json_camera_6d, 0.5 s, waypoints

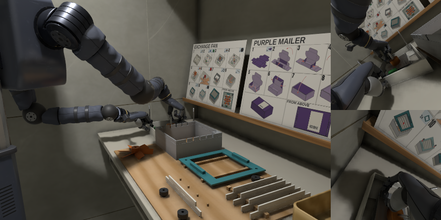R 52 63 1320, -5 98 21, 99 2 14, 15, tips 0 34 122, 25 60 125, 9 67 126, -9 41 58, -22 40 52. L -81 98 1251, 44 77 46, -68 62 -39, 0, tips 13 -52 119, 16 -62 124, 7 -45 63, -10 -43 56, -22 -42 51. Base. Camera 1189, -3 -98 -22
{"right": {"position": [0.052, 0.063, 1.320], "rotation": [-0.128, -0.215, 0.968, 0.990, 0.023, 0.136], "gripper": 0.015, "thumb": [0.000, 0.034, 0.122], "index": [0.025, 0.060, 0.125], "middle": [0.009, 0.067, 0.126], "ring": [-0.009, 0.041, 0.058], "little": [-0.022, 0.040, 0.052]}, "left": {"position": [-0.081, 0.098, 1.251], "rotation": [0.591, 0.139, -0.794, -0.676, 0.623, -0.394], "gripper": 0.000, "thumb": [0.013, -0.052, 0.119], "index": [0.016, -0.062, 0.124], "middle": [0.007, -0.045, 0.063], "ring": [-0.010, -0.043, 0.056], "little": [-0.022, -0.042, 0.051]}, "base": [0.000, 0.000, 0.000]}

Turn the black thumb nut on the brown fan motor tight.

{"right": {"position": [0.054, 0.063, 1.318], "rotation": [-0.705, -0.130, 0.697, 0.709, -0.089, 0.700], "gripper": 0.029, "thumb": [0.012, 0.025, 0.123], "index": [0.024, 0.069, 0.125], "middle": [0.007, 0.069, 0.125], "ring": [-0.010, 0.041, 0.063], "little": [-0.021, 0.039, 0.058]}, "left": {"position": [-0.081, 0.108, 1.253], "rotation": [0.592, 0.156, -0.791, -0.686, 0.613, -0.393], "gripper": 0.000, "thumb": [0.025, -0.079, 0.100], "index": [0.031, -0.008, 0.083], "middle": [0.007, -0.045, 0.063], "ring": [-0.010, -0.043, 0.055], "little": [-0.022, -0.042, 0.051]}, "base": [0.000, 0.000, -0.001]}
